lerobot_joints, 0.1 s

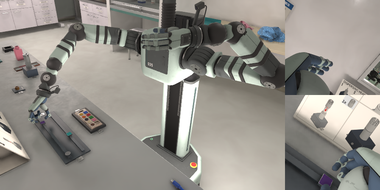R joints 110 41 40 80 18 -3 -30, 638 -254 27, 3 35 -94, 100 -10 -1, 18, tips 14 18 91, 14 61 92, 5 36 63, -8 34 55. L joints 152 88 83 131 45 -3 32, 420 214 479, 37 -93 -4, -93 -37 -2, 81, tips 13 10 103, 18 -89 104, 3 -89 105, -11 -90 102. Torso joints 618. Base. Camera 926 651 670, -63 -58 -52, -68 73 0
{"right_j1.pos": 109.6, "right_j2.pos": 40.9, "right_j3.pos": 40.4, "right_j4.pos": 80.0, "right_j5.pos": 17.5, "right_j6.pos": -3.4, "right_j7.pos": -30.2, "right_grip.pos": 23, "right_thumb_x.pos": 13.8, "right_thumb_y.pos": 17.8, "right_thumb_z.pos": 90.7, "right_index_x.pos": 13.8, "right_index_y.pos": 60.9, "right_index_z.pos": 91.9, "right_middle_x.pos": 4.8, "right_middle_y.pos": 36.2, "right_middle_z.pos": 62.7, "right_ring_x.pos": -8.3, "right_ring_y.pos": 33.8, "right_ring_z.pos": 55.2, "left_j1.pos": 151.9, "left_j2.pos": 87.5, "left_j3.pos": 82.5, "left_j4.pos": 130.8, "left_j5.pos": 44.8, "left_j6.pos": -2.8, "left_j7.pos": 31.8, "left_grip.pos": 100, "left_thumb_x.pos": 12.6, "left_thumb_y.pos": 10.3, "left_thumb_z.pos": 103.3, "left_index_x.pos": 17.7, "left_index_y.pos": -89.0, "left_index_z.pos": 104.3, "left_middle_x.pos": 3.4, "left_middle_y.pos": -89.5, "left_middle_z.pos": 105.3, "left_ring_x.pos": -10.6, "left_ring_y.pos": -90.1, "left_ring_z.pos": 102.1, "t1.pos": 618.2, "forward.pos": 0.0, "left.pos": 0.0, "turn_left.pos": 0.0}

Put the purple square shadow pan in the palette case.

{"right_j1.pos": 108.1, "right_j2.pos": 41.0, "right_j3.pos": 40.3, "right_j4.pos": 79.5, "right_j5.pos": 15.7, "right_j6.pos": -3.2, "right_j7.pos": -30.9, "right_grip.pos": 14, "right_thumb_x.pos": 14.8, "right_thumb_y.pos": 22.1, "right_thumb_z.pos": 90.7, "right_index_x.pos": 14.8, "right_index_y.pos": 56.7, "right_index_z.pos": 91.9, "right_middle_x.pos": 4.8, "right_middle_y.pos": 36.1, "right_middle_z.pos": 62.7, "right_ring_x.pos": -8.5, "right_ring_y.pos": 34.0, "right_ring_z.pos": 55.2, "left_j1.pos": 151.9, "left_j2.pos": 87.5, "left_j3.pos": 82.5, "left_j4.pos": 130.8, "left_j5.pos": 44.8, "left_j6.pos": -2.9, "left_j7.pos": 31.8, "left_grip.pos": 100, "left_thumb_x.pos": 12.6, "left_thumb_y.pos": 10.3, "left_thumb_z.pos": 103.3, "left_index_x.pos": 17.7, "left_index_y.pos": -89.0, "left_index_z.pos": 104.3, "left_middle_x.pos": 3.4, "left_middle_y.pos": -89.5, "left_middle_z.pos": 105.3, "left_ring_x.pos": -10.6, "left_ring_y.pos": -90.1, "left_ring_z.pos": 102.1, "t1.pos": 618.2, "forward.pos": 0.0, "left.pos": 0.0, "turn_left.pos": 0.0}
